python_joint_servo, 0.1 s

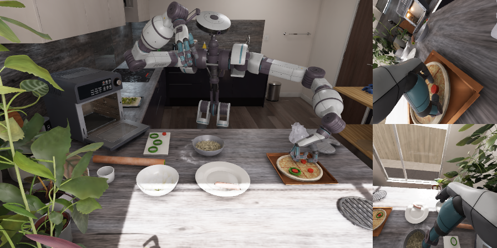R joints 110 29 -53 100 74 -96 73, 696 18 532, -6 39 -92, 100 1 -6, 119, tips 21 -14 152, 30 130 154, 6 130 155. L joints 72 79 -70 77 128 -58 -107, 643 622 16, 32 6 -94, -15 99 1, 22, tips 24 -28 133, 25 -87 135, 9 -54 90. Torso joints 519. Base. Camera 1805 331 737, -86 -27 -43, -30 96 0
right.servo_j([1.928, 0.508, -0.932, 1.747, 1.286, -1.672, 1.276])
right.gripper.move(0.119)
right.move_thumb(0.021, -0.014, 0.152)
right.move_index(0.030, 0.130, 0.154)
right.move_middle(0.006, 0.130, 0.155)
left.servo_j([1.250, 1.376, -1.215, 1.352, 2.231, -1.018, -1.872])
left.gripper.move(0.022)
left.move_thumb(0.024, -0.028, 0.133)
left.move_index(0.025, -0.087, 0.135)
left.move_middle(0.009, -0.054, 0.090)
torso.move(0.519)
base.move(0.000, 0.000, 0.000)

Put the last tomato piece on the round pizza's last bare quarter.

left.gripper.move(0.021)
left.move_thumb(0.024, -0.029, 0.133)
left.move_index(0.025, -0.086, 0.134)
left.move_middle(0.009, -0.054, 0.093)
